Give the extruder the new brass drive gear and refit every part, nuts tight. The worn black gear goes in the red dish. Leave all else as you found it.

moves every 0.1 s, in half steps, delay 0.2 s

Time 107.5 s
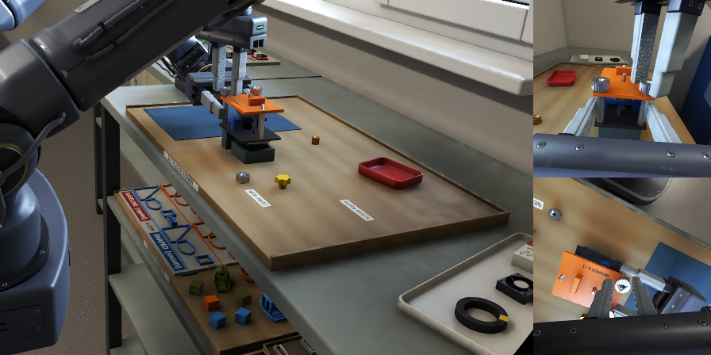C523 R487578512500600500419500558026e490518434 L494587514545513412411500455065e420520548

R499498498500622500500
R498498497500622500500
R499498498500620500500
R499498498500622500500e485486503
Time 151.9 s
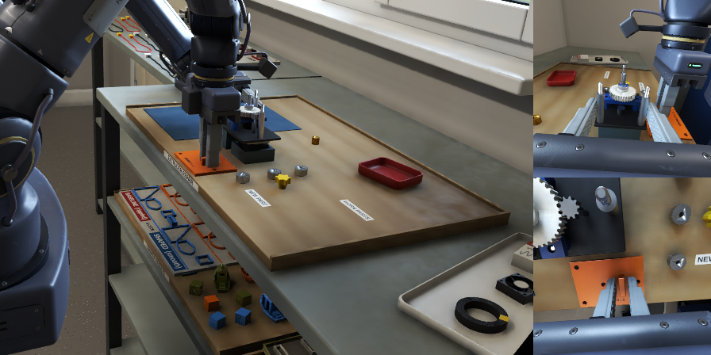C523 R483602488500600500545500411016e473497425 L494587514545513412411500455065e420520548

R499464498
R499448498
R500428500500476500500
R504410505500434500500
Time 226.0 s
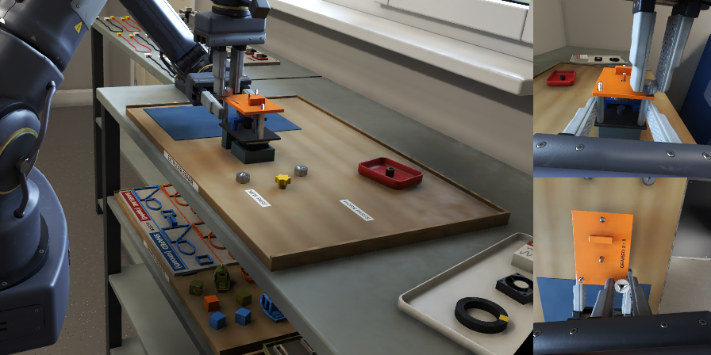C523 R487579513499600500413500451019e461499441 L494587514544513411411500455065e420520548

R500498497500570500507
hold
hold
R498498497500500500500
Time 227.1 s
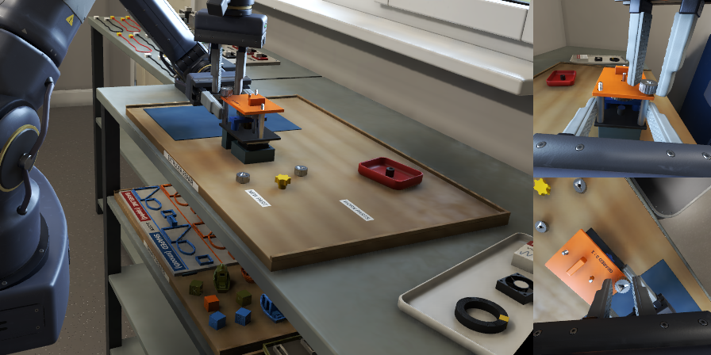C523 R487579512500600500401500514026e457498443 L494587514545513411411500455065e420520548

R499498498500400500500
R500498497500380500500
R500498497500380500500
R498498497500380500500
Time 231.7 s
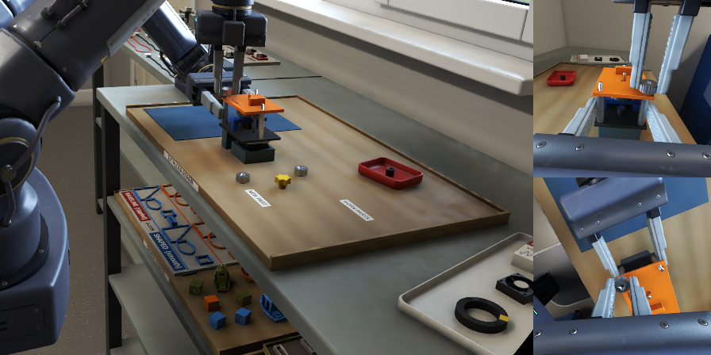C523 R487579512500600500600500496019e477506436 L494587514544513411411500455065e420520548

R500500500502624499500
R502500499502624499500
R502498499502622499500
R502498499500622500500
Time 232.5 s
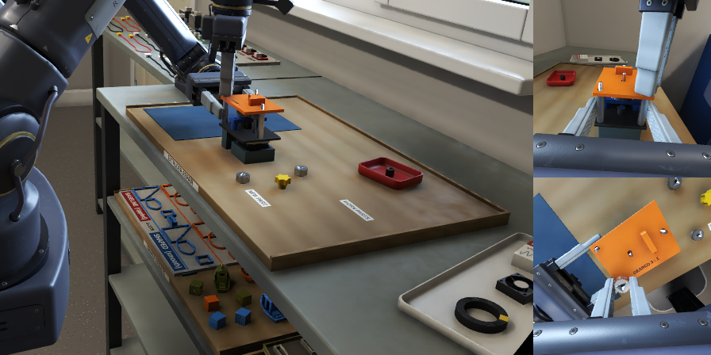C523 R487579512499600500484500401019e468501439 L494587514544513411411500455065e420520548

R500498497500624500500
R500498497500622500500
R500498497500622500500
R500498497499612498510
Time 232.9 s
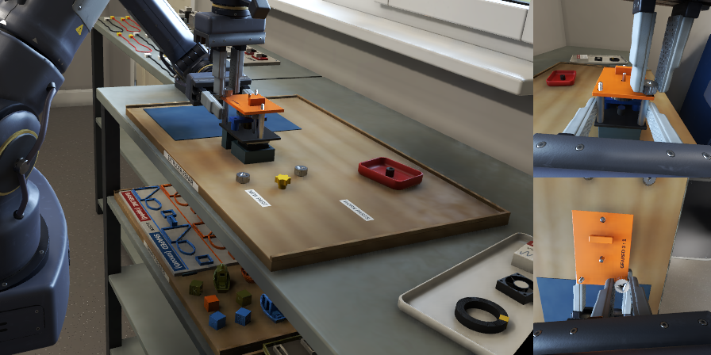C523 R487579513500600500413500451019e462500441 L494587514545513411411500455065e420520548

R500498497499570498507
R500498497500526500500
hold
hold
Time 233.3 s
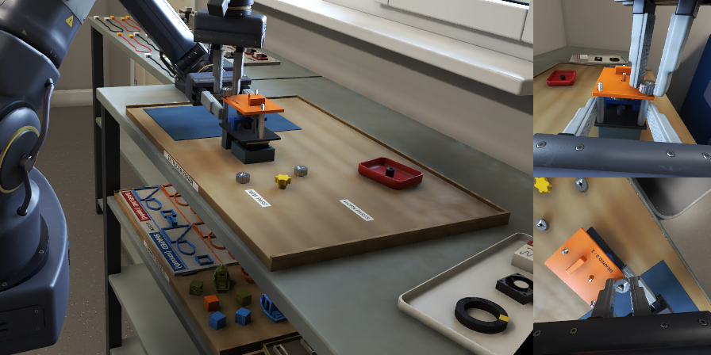C523 R487579513500600500401500514025e456499443 L494587514545513411411500455065e420520548

hold
R498500497500450500500
R498500497500400500500
R500498497500378500500
R499498498500380500500e535508487
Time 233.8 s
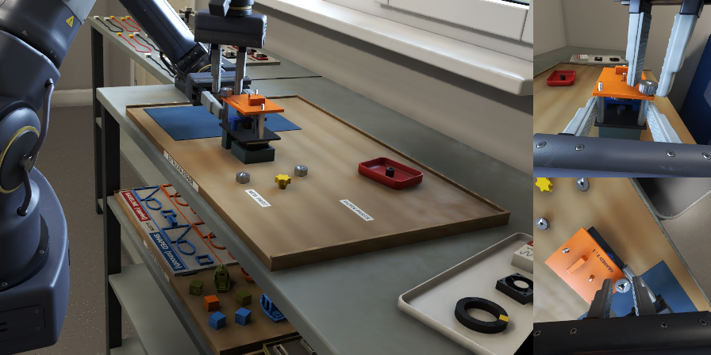C523 R487579512500600500401500490026e459499442 L494587514545513411411500455065e420520548

R499498498500378500500
R500498497500376500500
R499498498500380500500
R498500497500378500500
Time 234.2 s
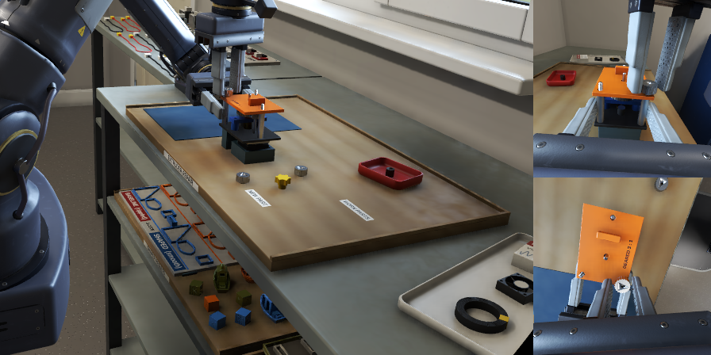C523 R487579513500600500446500416026e465500440 L494587514545513411411500455065e420520548

R498500497500378500500
R500498497501378502500
R500498497500378500500
R500500497500380500500
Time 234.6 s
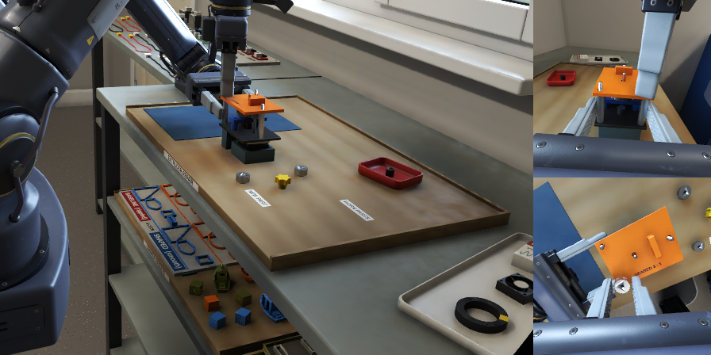C523 R487579512500600500521500402026e469502438 L494587514545513411411500455065e420520548

R499500498500378500500e531518495
R499498498500376500500
R498498497500380500500
R498498497500378500500
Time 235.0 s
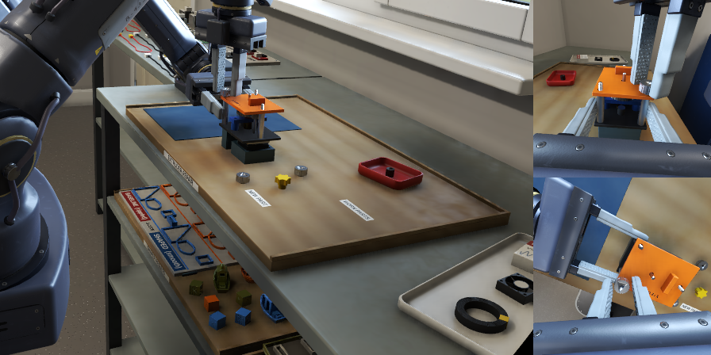C523 R487579513500600500594500466026e476505436 L494587514545513411411500455065e420520548

R500500497500378500500
R500500497500378500500
R499498498500380500500e525524497
R499498498500378500500
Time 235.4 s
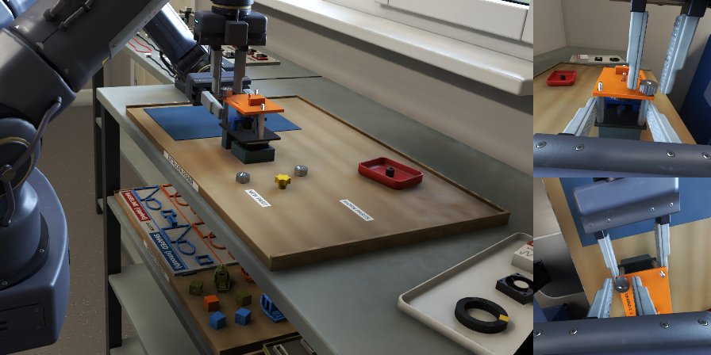C523 R487579512500600500590500543026e480508435 L494587514545513412411500455065e420520548

R500500497500378500500
R499500498500378500500
R498498497500380500500
R498498497500378500500
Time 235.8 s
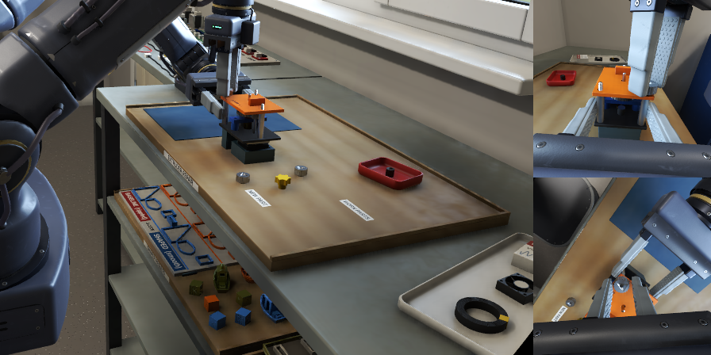C523 R487579513500600500523500597026e484512434 L494587514545513412411500455065e420520548

R500500497500378500500e522526499
R499498498501386502474
R500498497501426502500
hold
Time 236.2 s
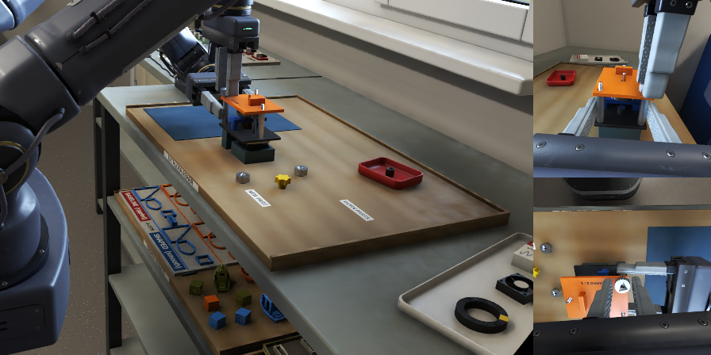C523 R487579512500600500439500579026e488516434 L494587514545513412411500455065e420520548

R499500498500496500500
hold
hold
hold
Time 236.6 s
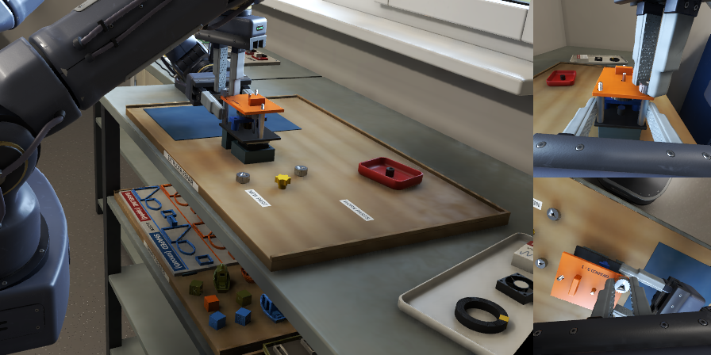C523 R487579512500600500417500555019e489518434 L494587514545513412411500455065e420520548

hold
R499500498500550500500
R499500498500598500500
R499500498499616498500
R499500498499618498500e485486503
R499500498500620500500
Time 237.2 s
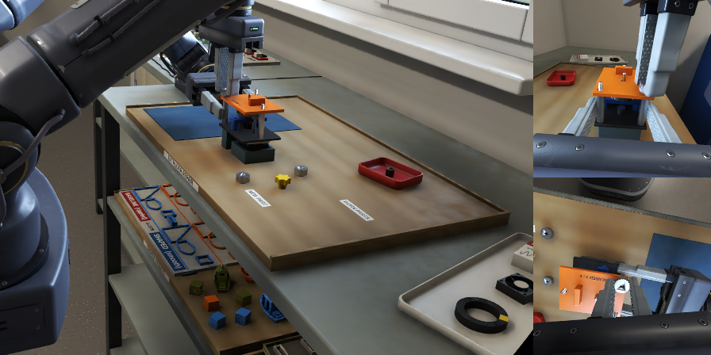C523 R487579512499600500441500581019e488516434 L494587514545513412411500455065e420520548

R499500498500618500500
R499500498499618498500
R499498498499618498500
R499500498500622500500
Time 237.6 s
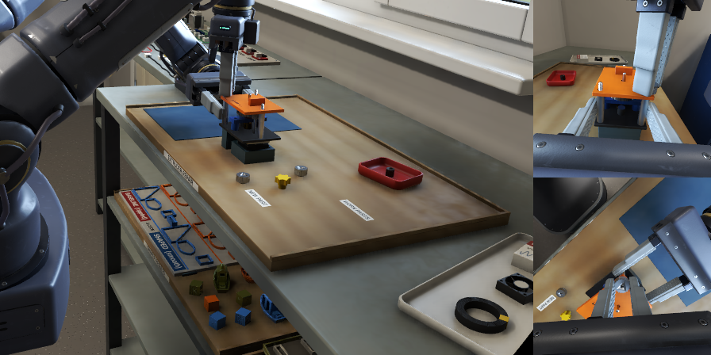C523 R487579512499600500534500594019e483511434 L494587514545513411411500455065e420520548

R499500498500618500500e484488505
R499498498500620500500
R499498498500620500500
R499498498500620500500
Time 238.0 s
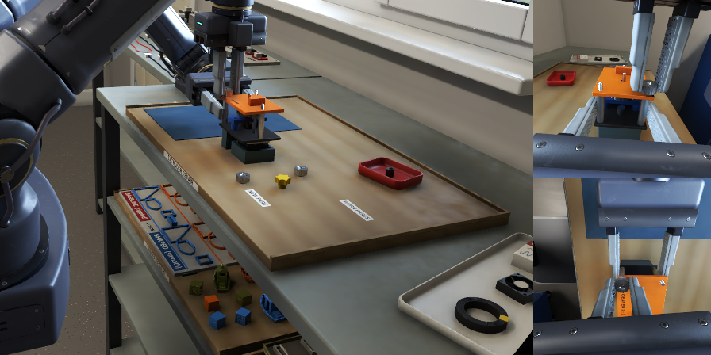C523 R487579512500600500594500533019e479507435 L494587514544513411411500455065e420520548

R499498498500620500500
R499498498500618500500
R499498498500618500500e481492508
R500498497500620500500
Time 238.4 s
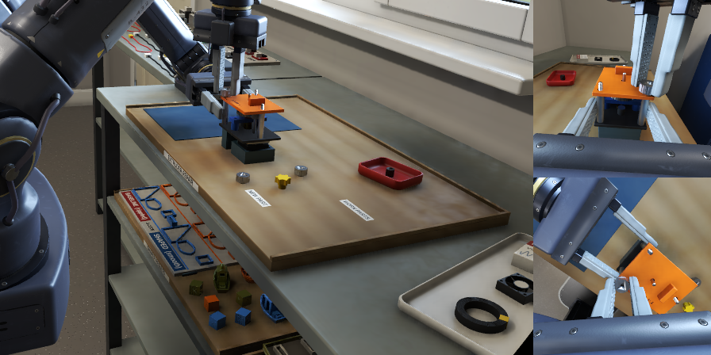C523 R487579512500600500585500448019e473504437 L494587514544513411411500455065e420520548

R500498497500620500500
R500498497500618500500
R500500497500618500500
R500498497500622500500
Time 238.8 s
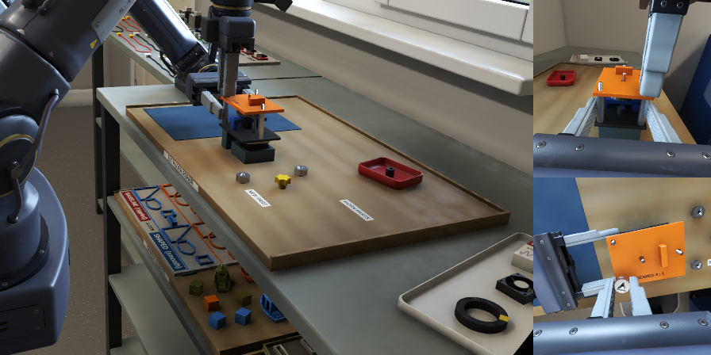C523 R487579512500600500525500403019e470502438 L494587514544513411411500455065e420520548

R500498497499620498500
R499500498499620498500
R499500498500612500500e480496510
R499498498502572499500
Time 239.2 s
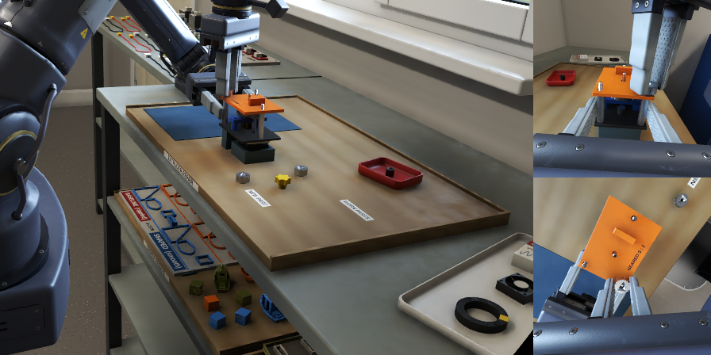C523 R487579512500600500442500418019e464500440 L494587514544513411411500455065e420520548

R500498497500528500500
hold
hold
R500498497500524500500
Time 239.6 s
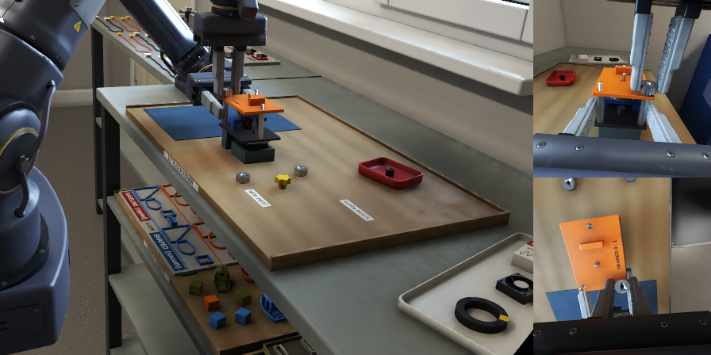C523 R487579512500600500409500460019e461499441 L494587514544513411410500456065e420520548

R500498497502542499500
R499498498502534499500
hold
hold
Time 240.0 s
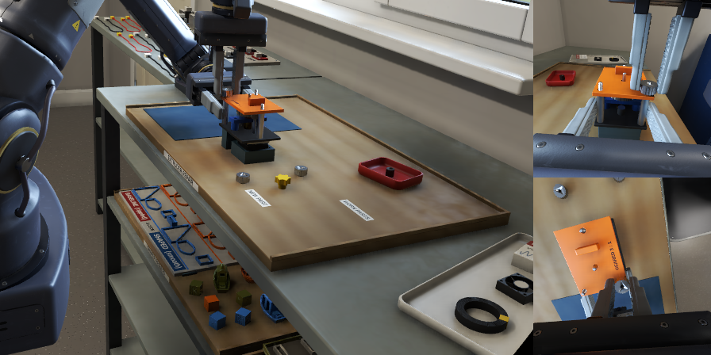C523 R487579512500600500403500474019e460499442 L494587514544513411410500456065e420520548

R500498497500502500510
R500498497500500500508
hold
hold
hold
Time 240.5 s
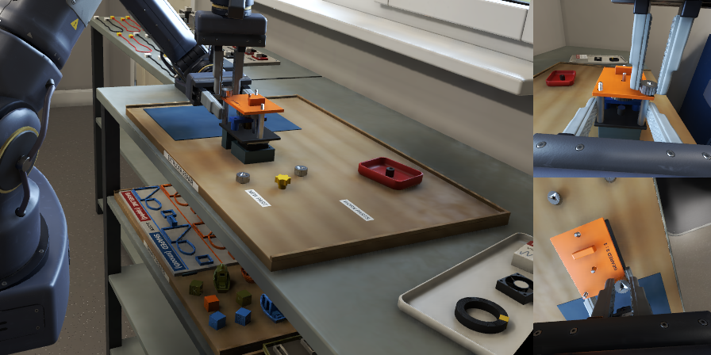C523 R487579512500600500402500479019e459499442 L494587514544513411411500455065e420520548

R499500498
R499498498
R499484498
R499468496500494500500
R512458486500454500500
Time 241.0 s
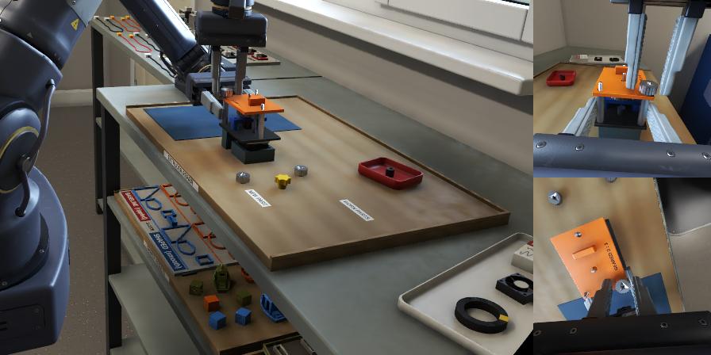C523 R487579512500600500402500480027e459499442 L494587514544513411411500455065e420520548

R528460474500410500500
R547470459500388500500
R557480449500384500500
R562492445500384500500
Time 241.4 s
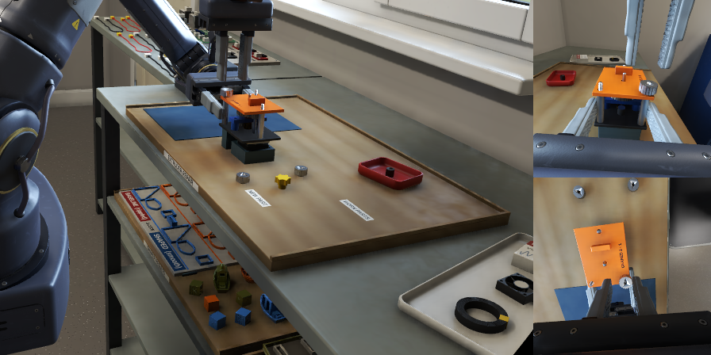C523 R490572510500600500414500449027e462497438 L494587514544513411411500455065e420520548

R565502446500382500500
R562516445500384500500
R559528448500384500500e554520459
R553542454500384500500
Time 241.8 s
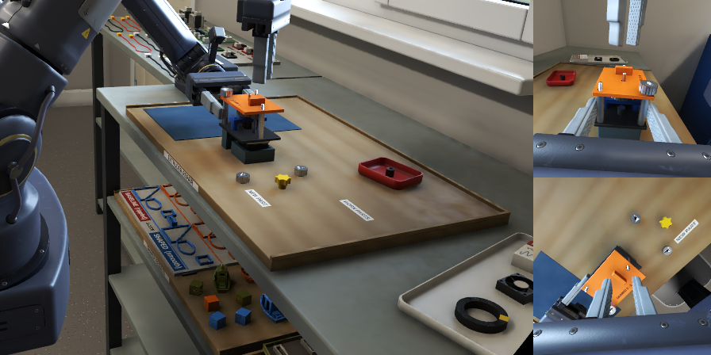C523 R503569499500600500482500402027e471497429 L494587514544513411411500455065e420520548

R546552462500386500500
R537562469500384500500
R526566474500386500500
R515562484500386500500
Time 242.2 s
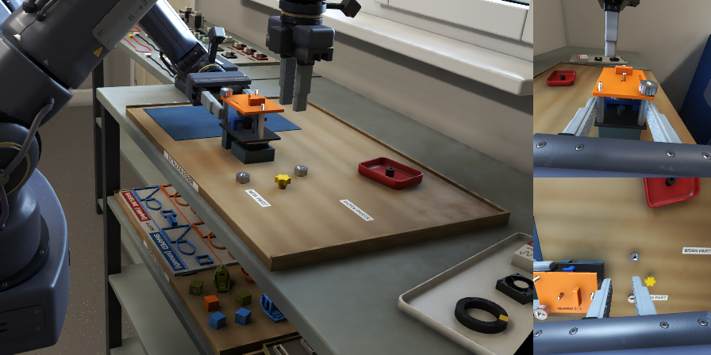C523 R515578490500600500563500422027e482502421 L494587514544513411411500455065e420520548

R509554491500386500500
R504542495502386499500
R502530496502394499500
R499516496499430498500
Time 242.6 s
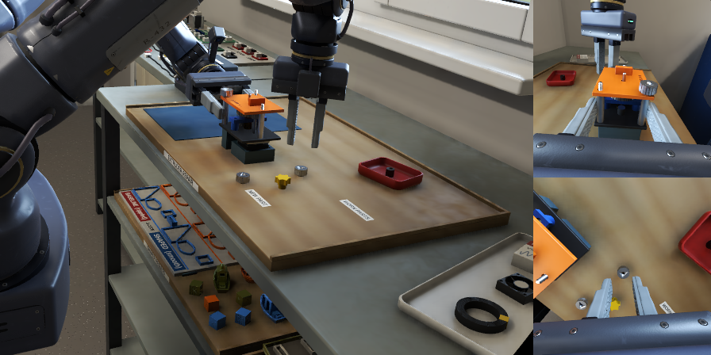C523 R520593486499600500600501505027e491510417 L494587514544513411411500455065e420520548

R499504498499474498500
R497498500
hold
R499500498
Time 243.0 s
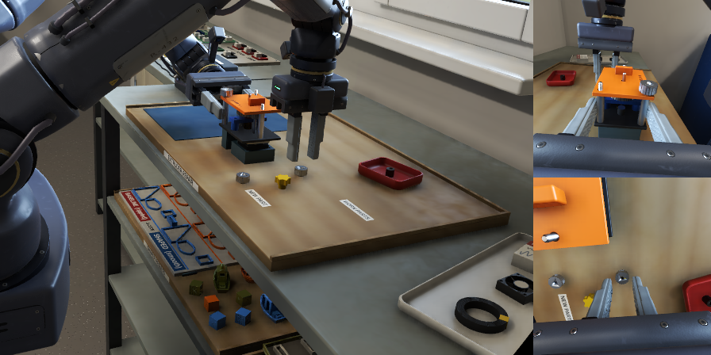C523 R520596486500600500589500546027e493512417 L494587514544513411411500455065e420520548

R499510498
R499522498e513516501
R500526497e513516501
R502522499
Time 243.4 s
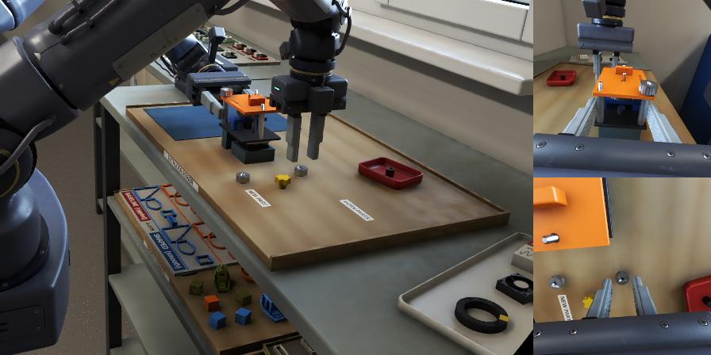C523 R520597486500600500589500546027e493512417 L494587514544513411411500455065e420520548

R499514498
R499506498
hold
hold
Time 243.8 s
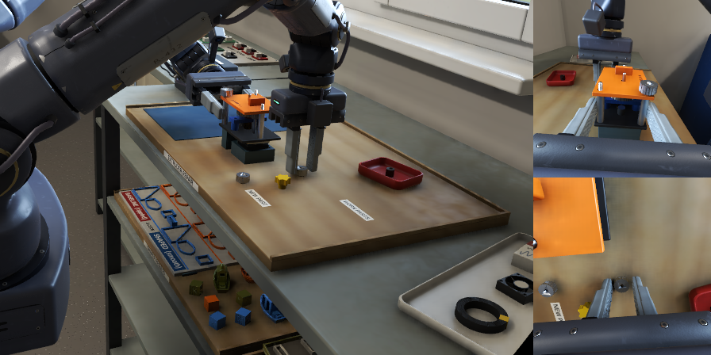C523 R520602486500600500589500545027e495514417 L494587514544513411411500455065e420520548

R499498498501500502473
hold
hold
hold
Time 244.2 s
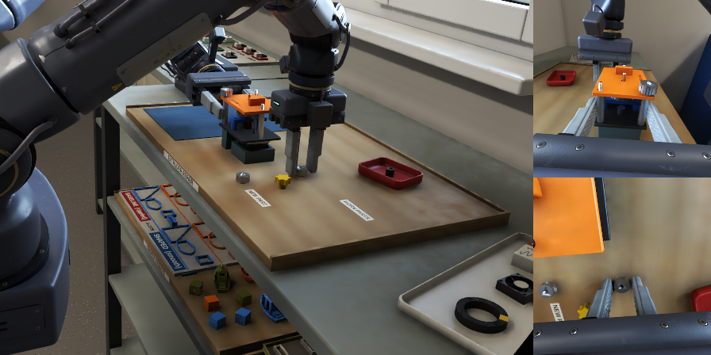C523 R520602486499600500589500545027e495515417 L494587514545513411411500455065e420520548

hold
hold
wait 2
R499478498500462500500
R498452501502422499500
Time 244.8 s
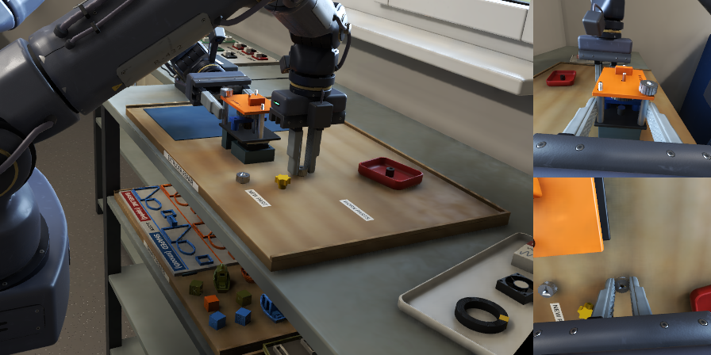C523 R520602486499600500589500545019e495515417 L494587514545513411411500455065e420520548

R495422506502406499500
R488406514500408500500
R478396531499408498500
R466400549499408498500
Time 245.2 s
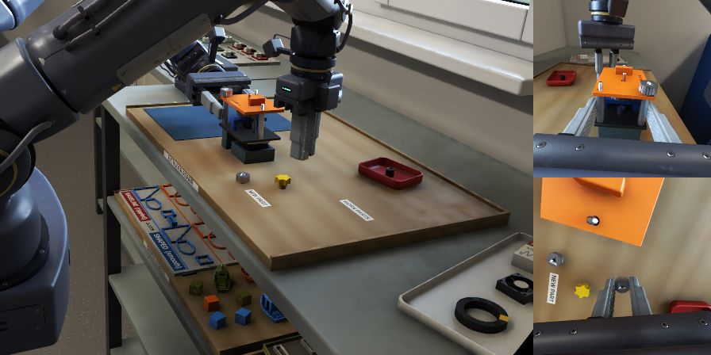C523 R519593487500600501560500580019e495513415 L494587514544513411411500455065e420520548

R454426573500408500500
R444452590500406500500
R440484595500404500500
R445508584500408500500
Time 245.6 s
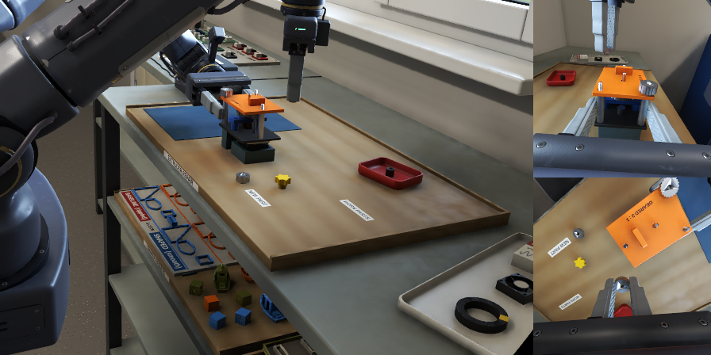C523 R513573497500600500497500600019e491512422 L494587514545513411411500455065e420520548

R458518568500406500500
R471516546502414499500e493536545
R484510522503446500500e501524519
Re503510508
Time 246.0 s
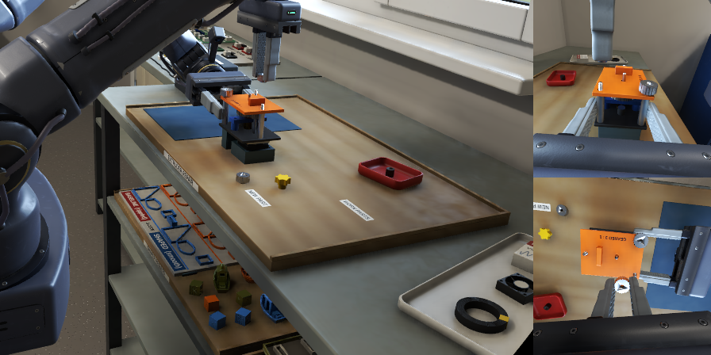C523 R502572516500600499433501574019e486519439 L494587514545513412411500455065e420520548

R500498497500496500500
hold
hold
R498508497
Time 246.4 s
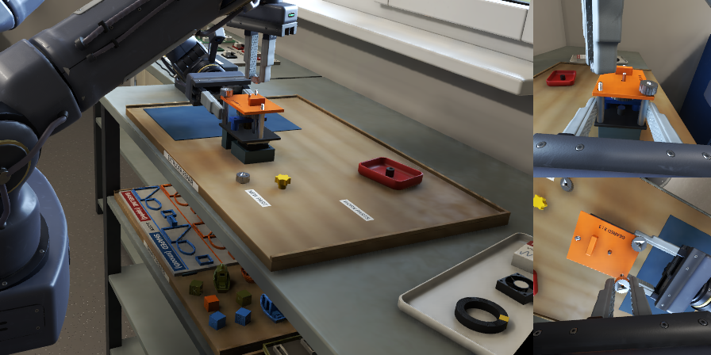C523 R500574519500600500417500555019e486522442 L494587514545513412411500455065e420520548

R498516497
R499516496
R500510497
R500508497
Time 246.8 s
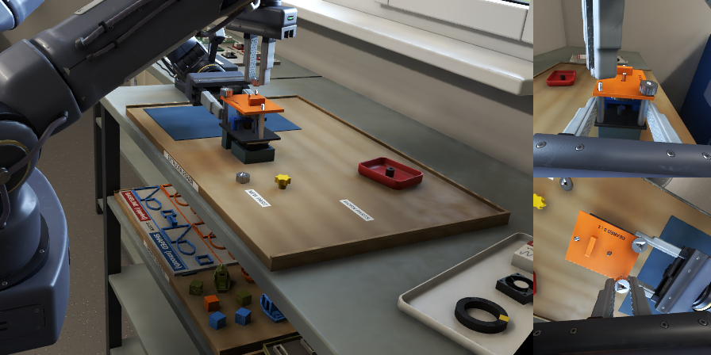C523 R500575519500600500417500555019e487522442 L494587514545513412411500455065e420520548

R498508497
R498506497
R500504497
hold
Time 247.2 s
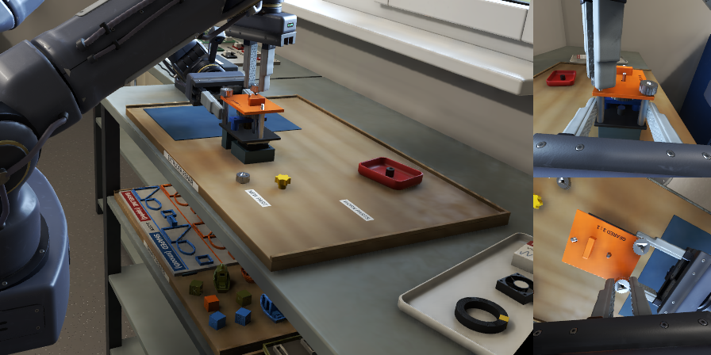C523 R500578519500600500417500555019e487523441 L494587514545513412411500455065e420520548

hold
R499502498500550500500
R499502498500600500500
R499502498500620500500
R499502498502624499500
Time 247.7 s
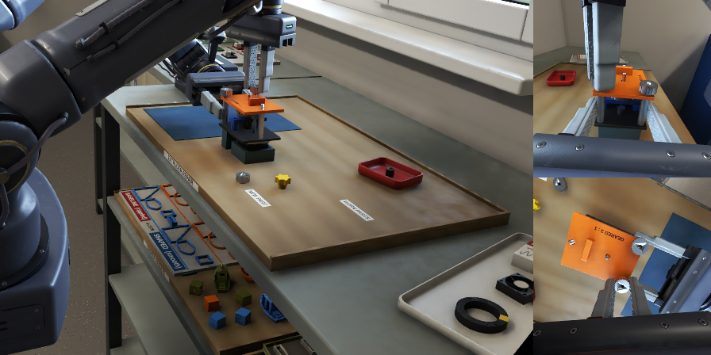C523 R500578519500600500425500566019e487522441 L494587514545513411411500455065e420520548

R499502498502624499500
R499502498500622500500
R499502498500624500500e492494503
R499502498500622500500
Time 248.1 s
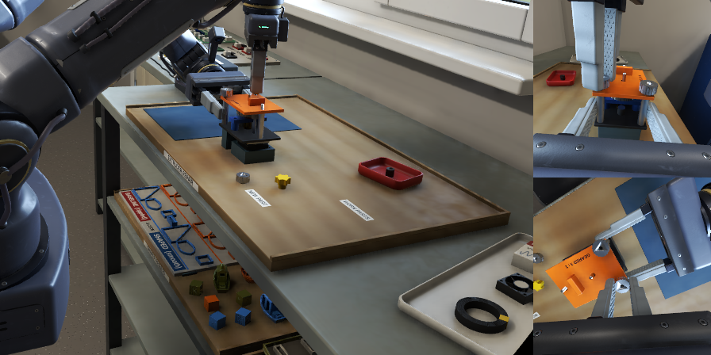C523 R500578519500600500515500599019e484518442 L494587514545513411411500455065e420520548

R499502498500624500500
R499502498500626500500
R499502498500622500500
R499502498500622500500
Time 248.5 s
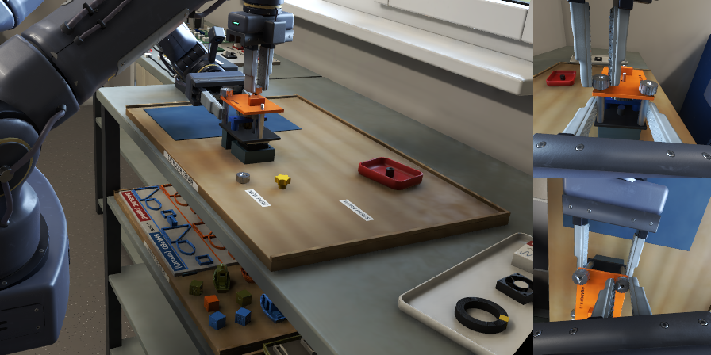C523 R500578519500600500581500559019e482517442 L494587514545513411411500455065e420520548

R499502498500624500500
R499502498500622500500e489496505
R499502498500622500500
R499502498500622500500
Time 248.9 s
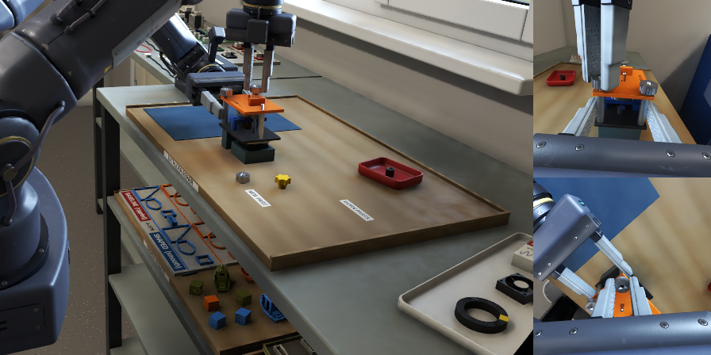C523 R500578519500600500596500473019e479514443 L494587514545513411411500455065e420520548

R499502498500622500500
R499502498500624500500
R500502497500624500500
R500502497500624500500
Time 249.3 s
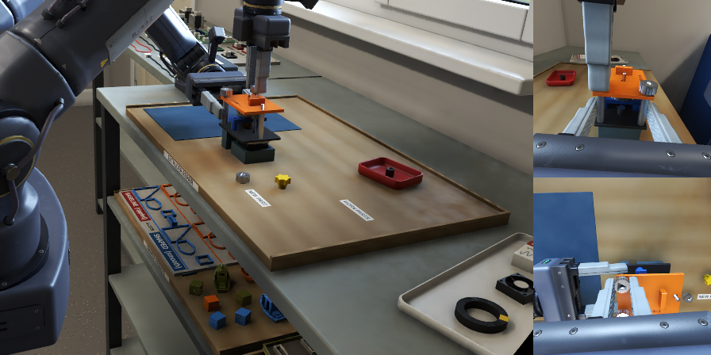C523 R500578519500600500540500409019e476512444 L494587514545513411411500455065e420520548

R500502497500624500500e487498509
R500502497500622500500
R500502497500622500500
R500502497500622500500
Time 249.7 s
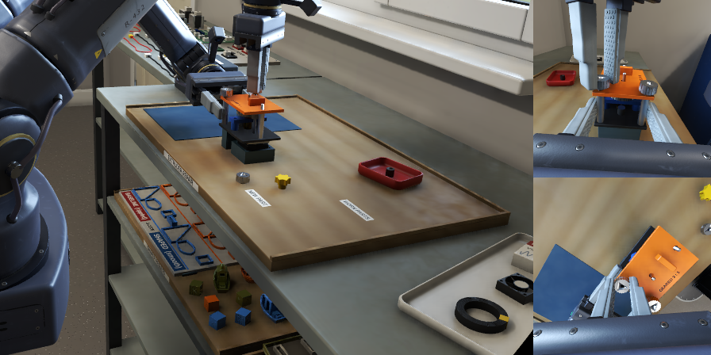C523 R500578519500600500453500412019e472510446 L494587514544513411411500455065e420520548

R500502497500624500500
R500502497500616500510
R500502497500574500507
hold
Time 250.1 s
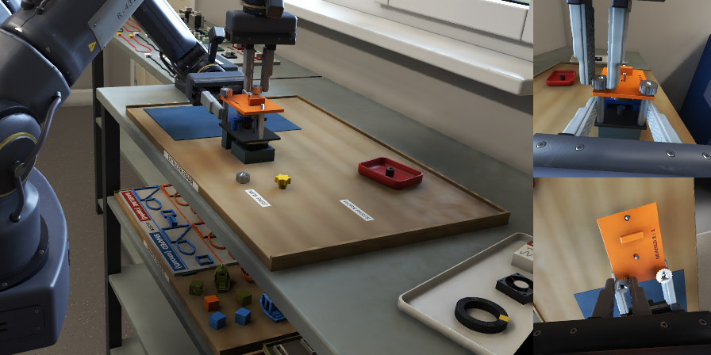C523 R500578519500600501402500481019e468509447 L494587514544513411411500455065e420520548

hold
R499500498500500500500
hold
hold
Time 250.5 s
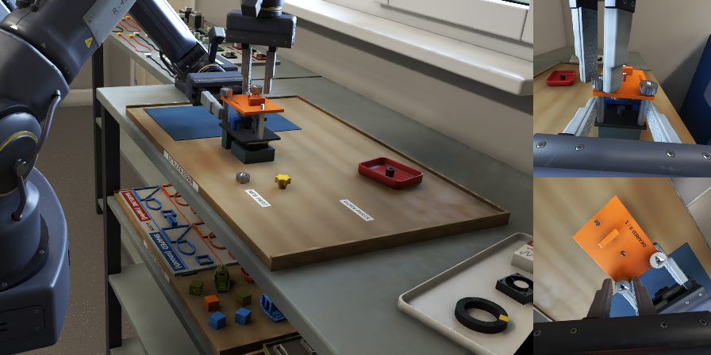C523 R500579519500600500401500514026e466508448 L494587514544513411411500455065e420520548

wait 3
R499498498500450500500
R499496498500400500500e524508492
R500496497500382500500
R500498497500380500500
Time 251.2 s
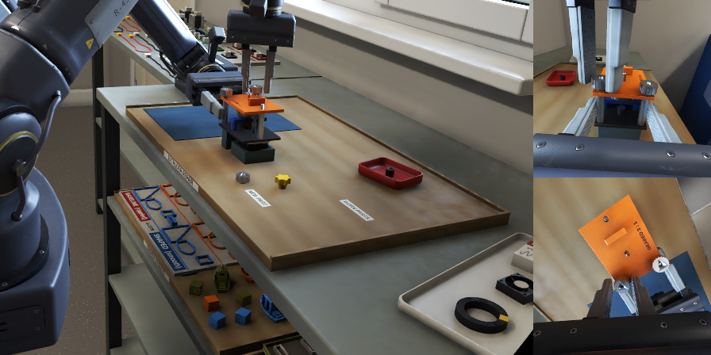C523 R500579519500600500402500478026e468509447 L494587514544513411411500455065e420520548

R498500497500378500500
R498498497500378500500
R500498497500378500500
R500498497500378500500
